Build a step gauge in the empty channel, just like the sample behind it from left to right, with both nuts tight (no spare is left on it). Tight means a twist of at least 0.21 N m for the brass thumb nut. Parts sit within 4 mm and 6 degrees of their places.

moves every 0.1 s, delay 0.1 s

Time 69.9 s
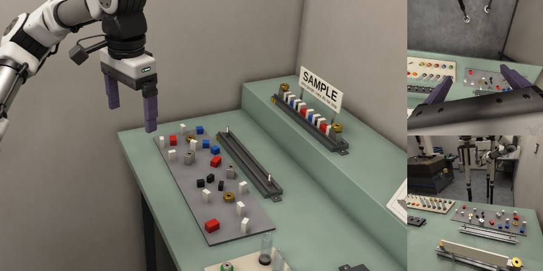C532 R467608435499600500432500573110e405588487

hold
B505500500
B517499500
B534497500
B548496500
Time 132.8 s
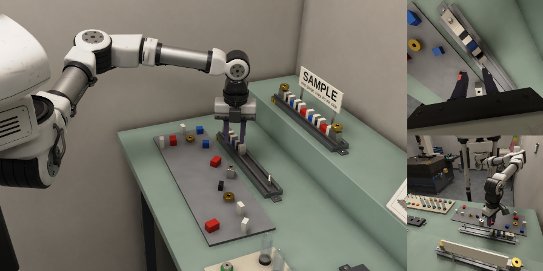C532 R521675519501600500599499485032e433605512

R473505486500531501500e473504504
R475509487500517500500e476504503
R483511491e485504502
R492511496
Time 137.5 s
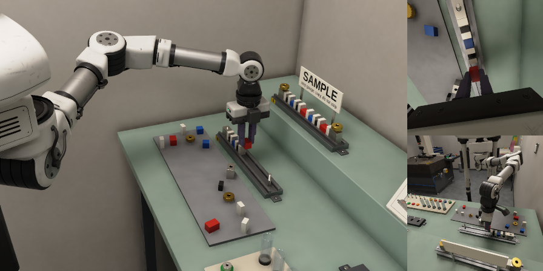C532 R531676519500600500592500538019e442605510

R500505500
R500512500500499500500
R500518501
R501519501
R501516500
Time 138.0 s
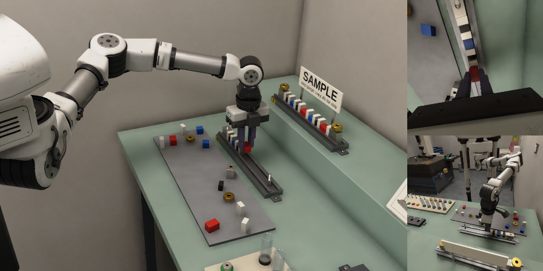C532 R531680519500600500592500539019e442607511

R500513500
R499509501
R499505503
hold
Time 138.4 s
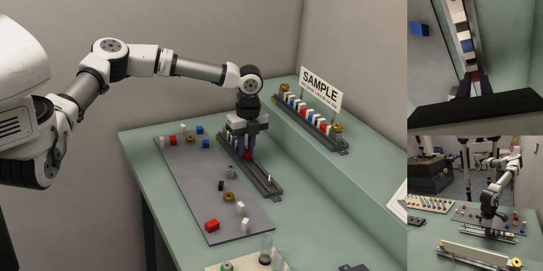C532 R531686519500600500592500539019e443610511

hold
hold
R500501501500500500514
R500501501500500500513
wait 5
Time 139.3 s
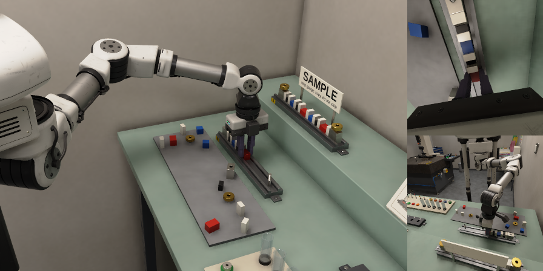C532 R531686520500600499592500539019e443610511

hold
R500500499
hold
R500494500
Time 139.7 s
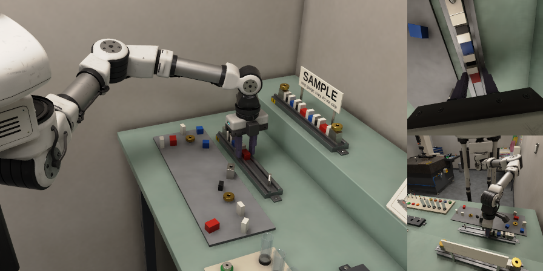C532 R531686520500600500592500539032e442610511

R500486500
R494478504501506500500
R484474511501515500500
R472477521500527501500
